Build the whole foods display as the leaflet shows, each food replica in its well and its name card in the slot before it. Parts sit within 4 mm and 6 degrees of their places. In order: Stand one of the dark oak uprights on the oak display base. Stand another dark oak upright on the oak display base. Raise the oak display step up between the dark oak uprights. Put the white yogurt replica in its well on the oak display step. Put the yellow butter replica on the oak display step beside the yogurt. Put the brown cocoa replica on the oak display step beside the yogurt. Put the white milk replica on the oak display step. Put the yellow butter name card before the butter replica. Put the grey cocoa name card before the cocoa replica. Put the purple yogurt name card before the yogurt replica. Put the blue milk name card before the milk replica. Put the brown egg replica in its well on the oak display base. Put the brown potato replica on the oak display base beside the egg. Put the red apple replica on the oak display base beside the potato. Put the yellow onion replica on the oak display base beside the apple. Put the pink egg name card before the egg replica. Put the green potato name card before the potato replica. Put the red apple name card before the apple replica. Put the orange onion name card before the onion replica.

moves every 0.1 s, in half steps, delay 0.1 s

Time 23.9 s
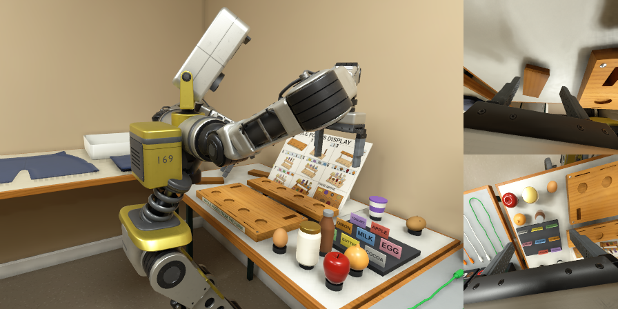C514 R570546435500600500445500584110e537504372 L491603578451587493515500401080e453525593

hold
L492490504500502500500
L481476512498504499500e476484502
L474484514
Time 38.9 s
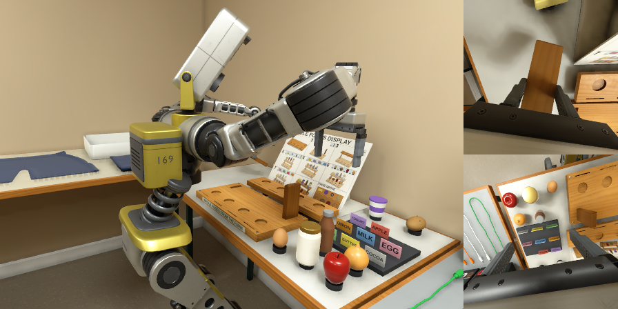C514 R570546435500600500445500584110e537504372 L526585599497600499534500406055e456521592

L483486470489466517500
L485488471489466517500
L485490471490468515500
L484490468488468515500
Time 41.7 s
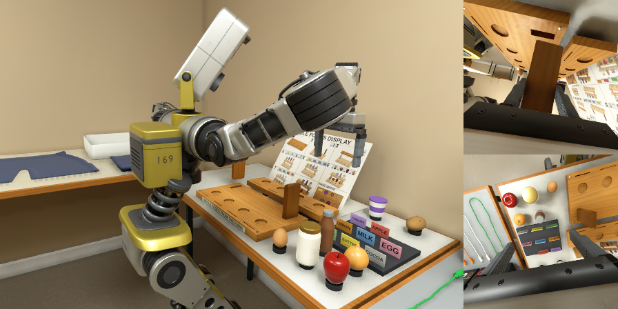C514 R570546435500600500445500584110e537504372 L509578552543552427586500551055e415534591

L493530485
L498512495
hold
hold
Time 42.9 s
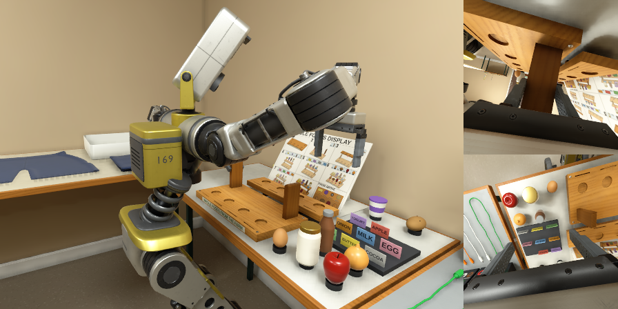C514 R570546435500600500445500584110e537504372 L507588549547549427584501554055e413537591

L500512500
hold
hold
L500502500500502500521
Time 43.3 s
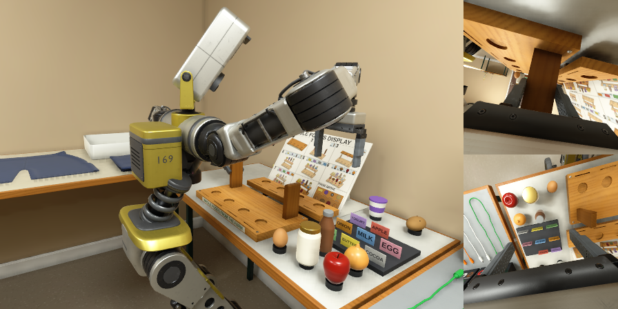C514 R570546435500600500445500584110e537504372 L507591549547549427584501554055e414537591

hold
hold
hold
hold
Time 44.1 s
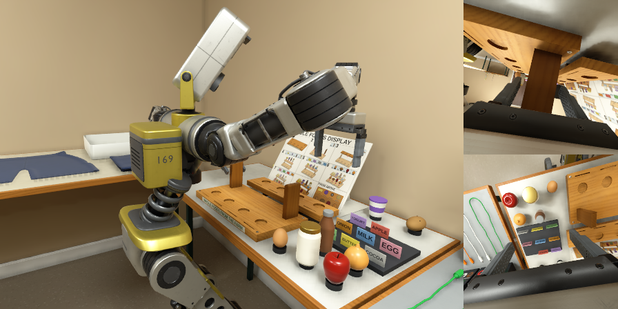C514 R570546435500600500445500584110e537504372 L506590550546549426584501554076e413537591

L501450515503510503500
L511452498507522505500e536478511
L515460489509532504500e559472518
L514470486511538504500
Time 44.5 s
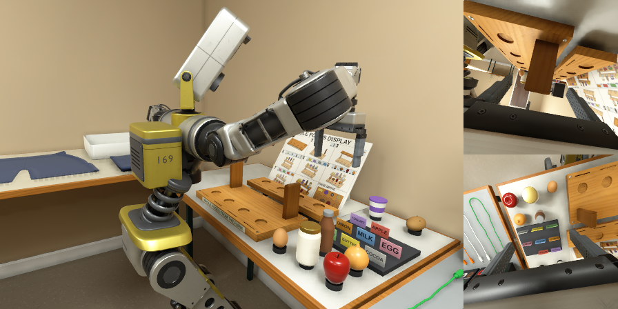C514 R570546435500600500445500584110e537504372 L505580554540552424588501547110e413535591

L511474487511538504500
L511474487511538504500
L511476487512538502500
L513476488513538500500
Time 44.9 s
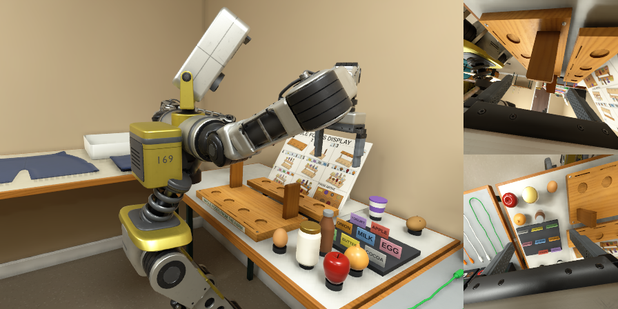C514 R570546435500600500445500584110e537504372 L508574551516559421598501521110e428530594

L513478488513538500500
L515478489513536500500
L518480487513536499500
L518482487512538496500
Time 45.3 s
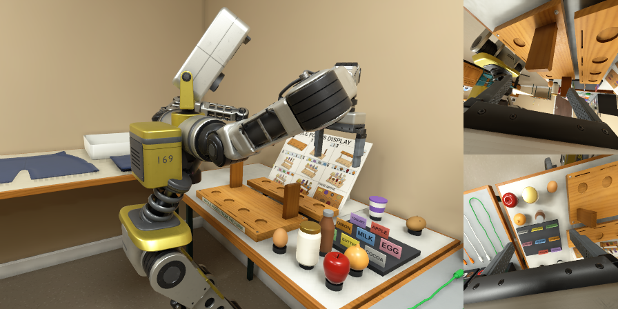C514 R570546435500600500445500584110e537504372 L510570549494567426600501493110e442524594

L518484487512538496500e566472484
L519484488512536496500
L522484487512536496500
L522488487510538495500
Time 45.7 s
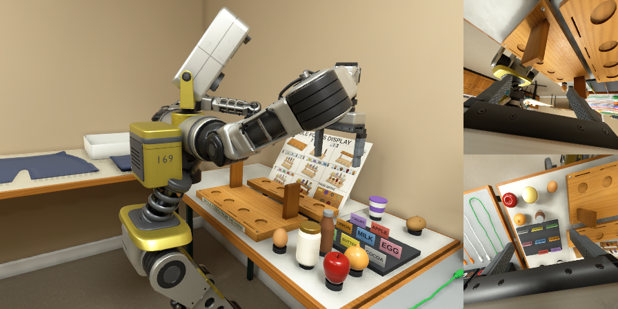C514 R570546435500600500445500584110e537504372 L514566546477573436594500466110e456519591

L524490488511538493500
L524494488511536493500
L526494486511536493500
L526496486510538491500
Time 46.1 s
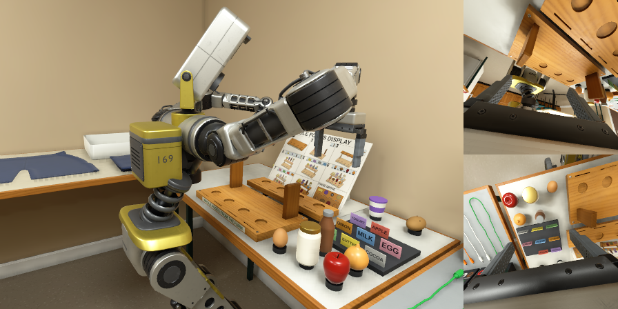C514 R570546435500600500445500584110e537504372 L519563544464579451581501442110e469516586

L526498486508538490500
L528500487508536490500
L528502487508536490500
L529506485506538489500
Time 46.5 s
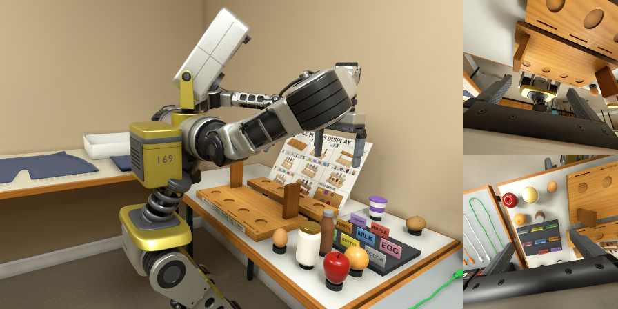C514 R570546435500600500445500584110e537504372 L525563541458585467562501422110e479514579

L529508485506538489500
L531510486505536487500
L530510488505536487500
L528514487505538487500e526494471
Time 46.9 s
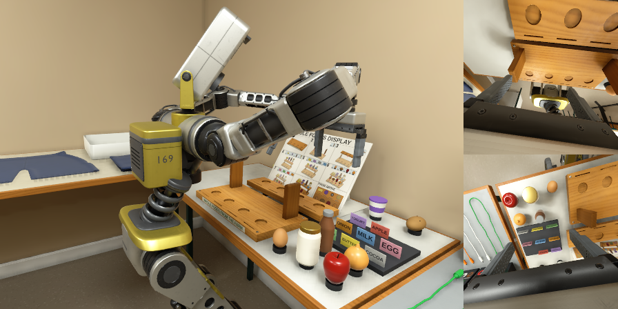C514 R570546435500600500445500584110e537504372 L532564538458589483538500408110e487514573

L528516487502538488500
L528518487500536487500
L528518487500536487500
L528520487500538487500
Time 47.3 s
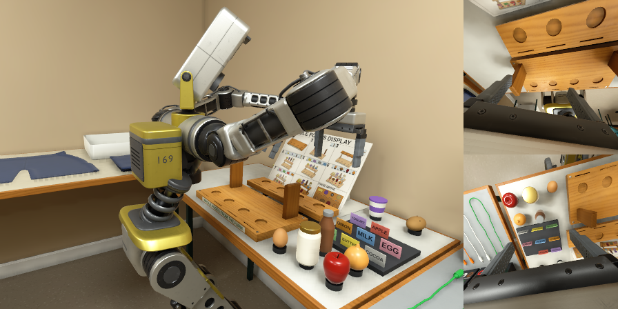C514 R570546435500600500445500584110e537504372 L538568535463593496512500401110e492513567

L528524487499538487500
L526526488499536487500
L524526488499536487500
L524524488497538486500
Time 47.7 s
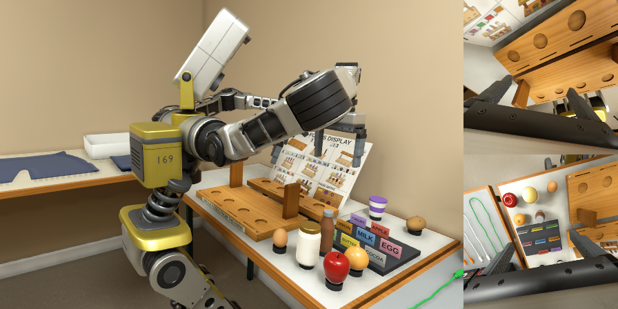C514 R570546435500600500445500584110e537504372 L543572533472596504484500401110e495515564

L524526488496538488500
L523528489494536487500
L521528489494536487500
L521528489493536489500
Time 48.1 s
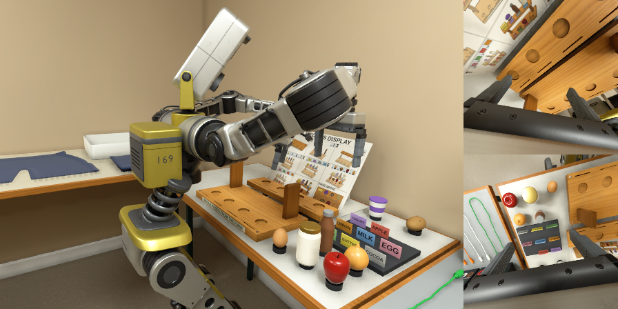C514 R570546435500600500445500584110e537504372 L549578530483598508458500409110e497518564

L521530489493538489500
L519530488491538490500
L518530487491536490500
L520534486491536490500
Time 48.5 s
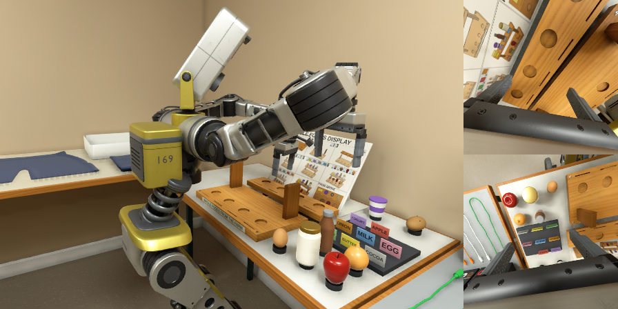C514 R570546435500600500445500584110e537504372 L553584527493600506434499425110e497522564

L520542486490536492500
L519558488493526495500
L517566489497514497500
L512546492499506497500
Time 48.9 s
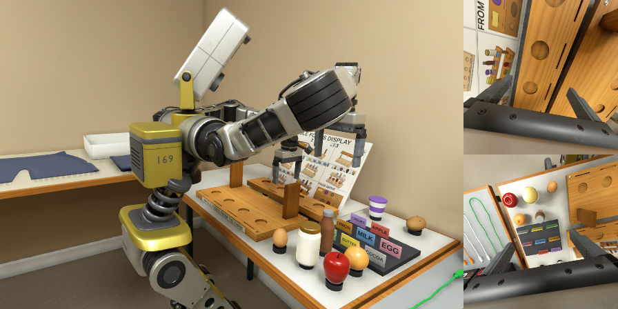C514 R570546435500600500445500584110e537504372 L557593525499600501418499443110e498528564

hold
L500500500
hold
hold
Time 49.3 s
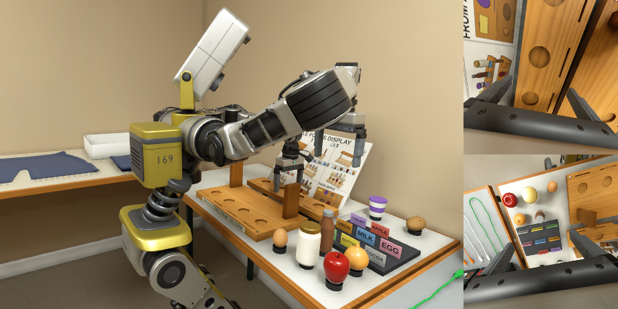C514 R570546435500600500445500584110e537504372 L559599524500600500416500445110e500532563

hold
L500522500
L500546500499500502500
L500556500
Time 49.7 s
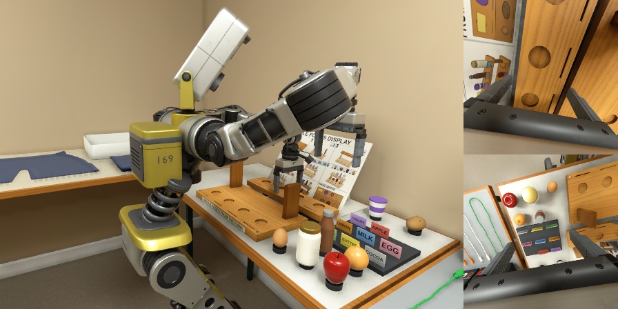C514 R570546435500600500445500584110e537504372 L558602524500600500417500445110e500533563

L500548500
L500528500
L500510500
hold
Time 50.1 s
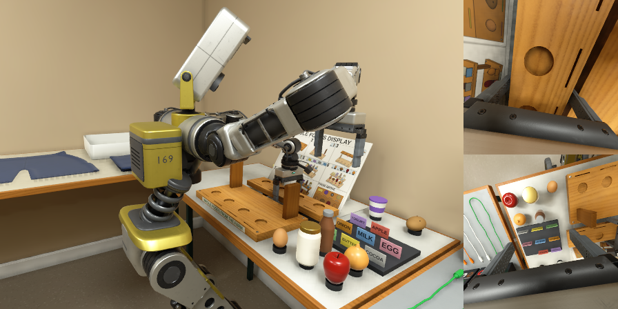C514 R570546435500600500445500584110e537504372 L559610524499600500417499445110e500538562

hold
L500500500500500500460
L500500500500500500460
L500500500500500500460
L500500500500500500490
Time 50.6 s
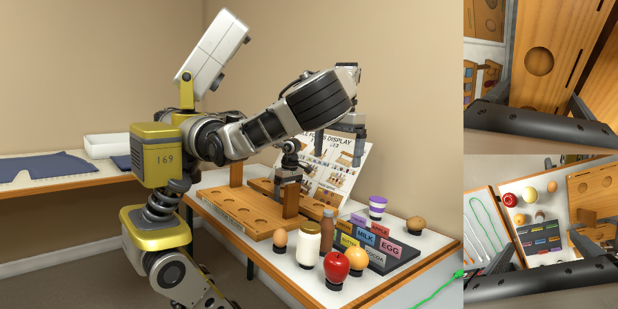C514 R570546435500600500445500584110e537504372 L558610524499600500417499445099e500538562

L500500500500500500490
L500500500500500500490
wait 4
Re500500500 L500472500e499478504
L500444500e497460503
L502412501e494448504
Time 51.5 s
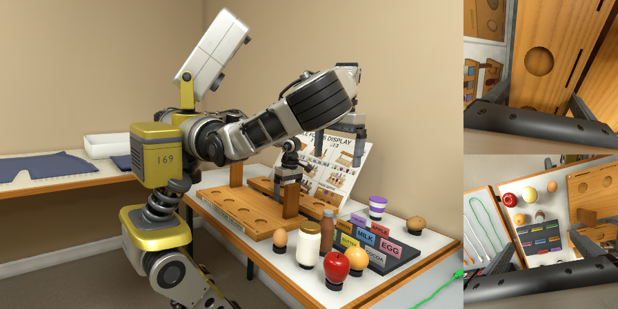C514 R570546435500600500445500584110e537504372 L558607524499600500417499445100e500537563

L500394500e492450505
L500384500e490446503
L495388496500502500500e489446500
L478396492e483446506
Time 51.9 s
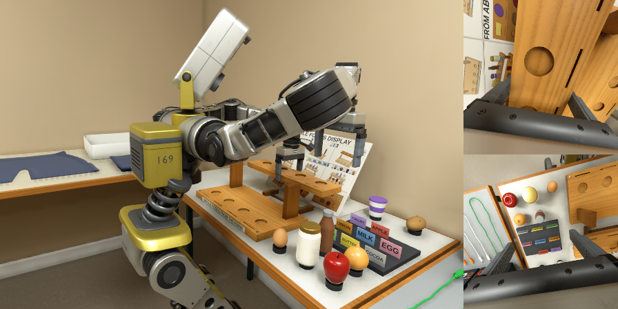C514 R570546435500600500445500584110e537504372 L558586524499600500417499445100e499526563

L457408484e476448512
L430440476e467462526
L408472466e465474530
L401494463e465482532
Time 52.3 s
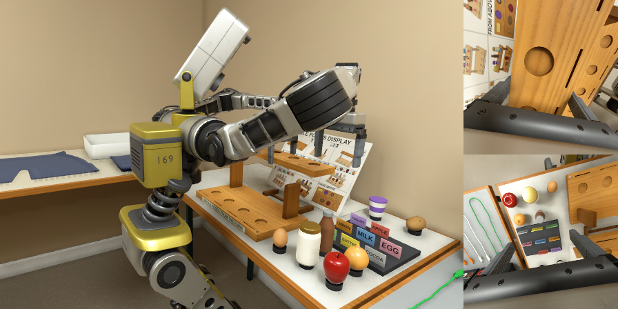C514 R570546435500600500445500584110e537504372 L547570520500600500416500445100e494516566

L406506465500502500500e472486524
L434528475e485502516
L464544487e496514511
L487534495
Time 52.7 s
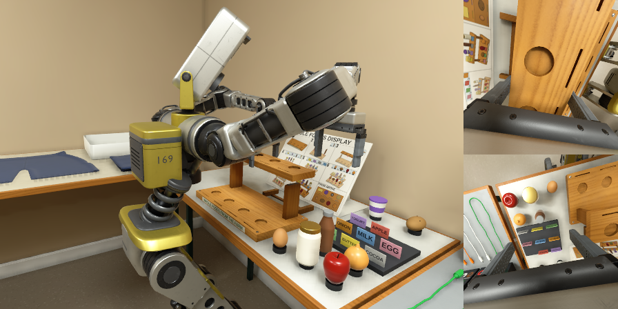C514 R570546435500600500445500584110e537504372 L531574514500600500416500446100e488513571

hold
hold
hold
L502504501
L502510501
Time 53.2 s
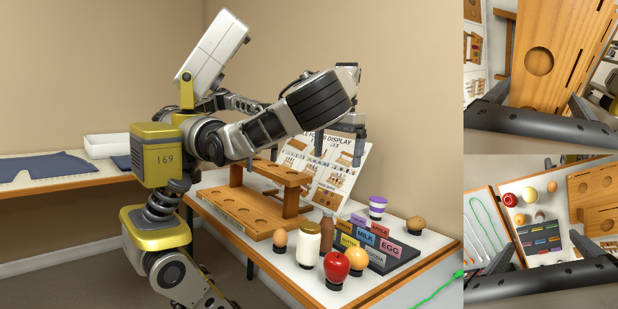C514 R570546435500600500445500584110e537504372 L530577513500600500416500446100e488515572

L502512501
L500512500
L498512499
L500512500
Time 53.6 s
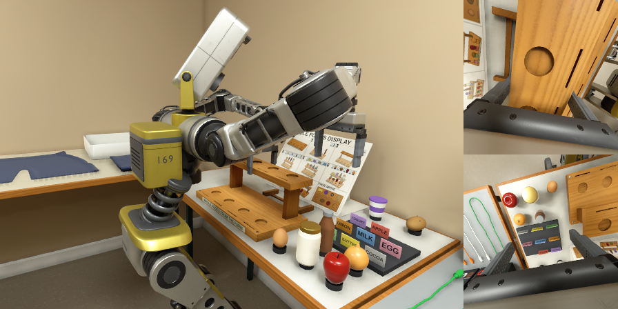C514 R570546435500600500445500584110e537504372 L530580513500600500416500446100e489517572

L500506500
hold
hold
L500504500500500500510
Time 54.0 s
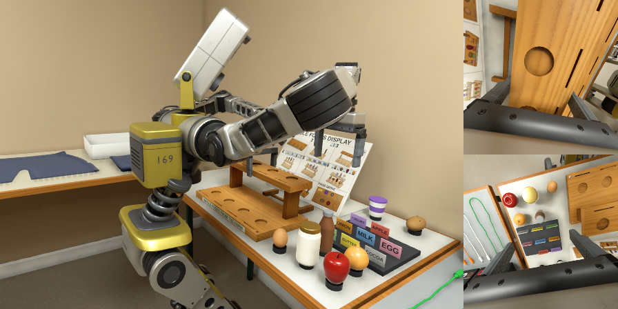C514 R570546435500600500445500584110e537504372 L530582513499600500416500446100e489518572

hold
L500502500
hold
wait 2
R510504497507510503476 L500474500
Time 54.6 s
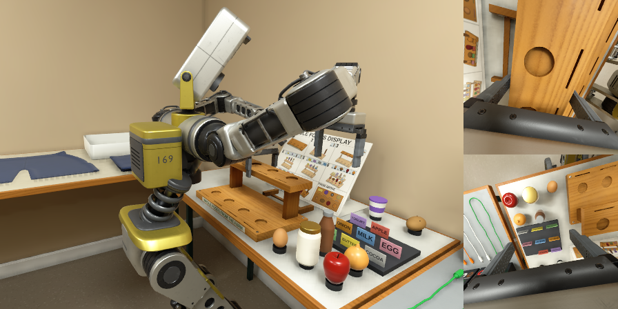C514 R570546435500600500445500584110e537504372 L530582513499600500416499446110e489518572

R518506496514522507500 L499450502
R524510494518528509500 L488442515
R526510493518530509500 L470450529
R527512495520532510500 L449454551
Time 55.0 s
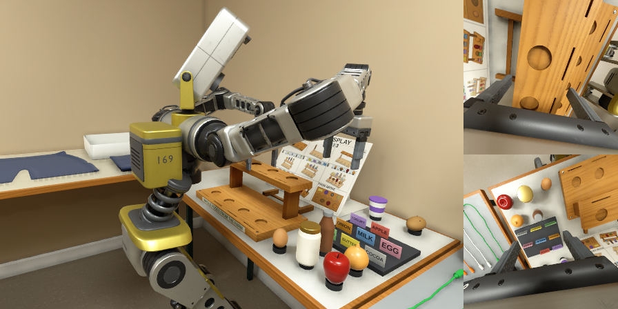C514 R573548434496600509457491590086e538509370 L529574514500600500416500446110e487514573

R529514496519532511500 L432458567
R529516498518530513500 L425460574
R529516498517530513500 L422464578e393496552
R530520499517530513500 L422464578e388498543
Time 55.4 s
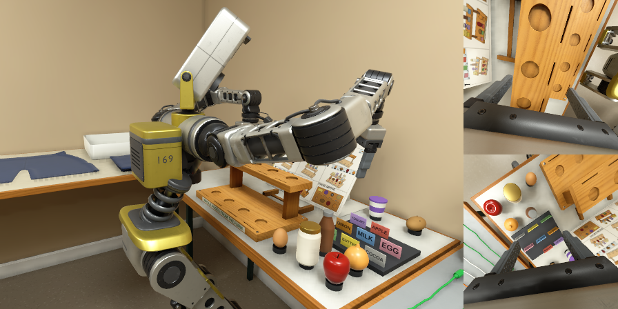C514 R579550433491597524480475595086e540519367 L516565527500600500416500446110e471512583

R530522500518530515500e504534495 L422466578
R531524503517530517500e498516495 L424466576
R530524505515530516500 L424468576
R529526507515528518500 L431470570
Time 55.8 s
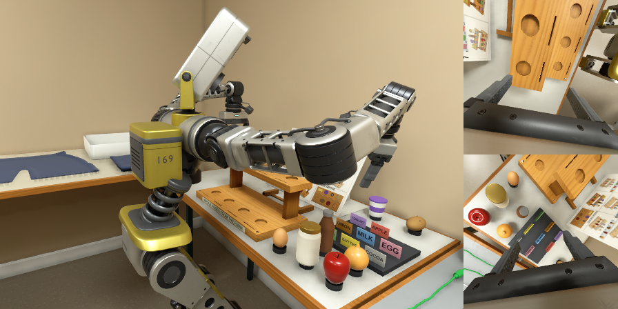C514 R586555433488591539504462592086e541526367 L500557543500600500416500446110e447513591

R531530509516528519500e515534506 L442476559
R534534513514528520500 L466486534
R532534516513528522500e525566514 L489494513
R533536521512528524500e523558519
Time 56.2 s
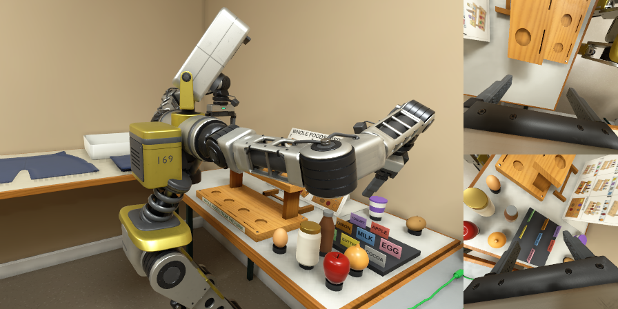C514 R592561435485585551529454584086e544535368 L488552555500600500416500446110e430518592

R531536525511528523500
R530540533510526525500
R532542535509526527500
R534544540507526526500
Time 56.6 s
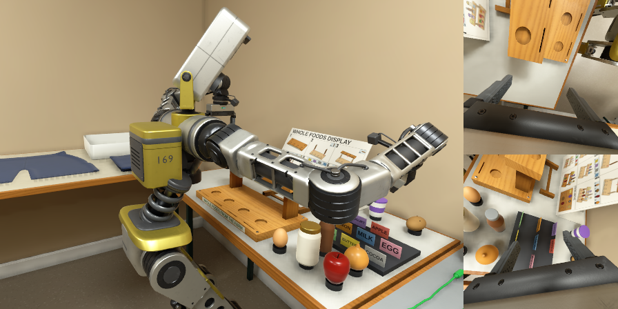C514 R599569440481577561553455572086e549547373 L488552555499600500416500446110e430518592

R532544546503526527500
R532544552500524528500
R532544557500524528500
R532544563496524528500
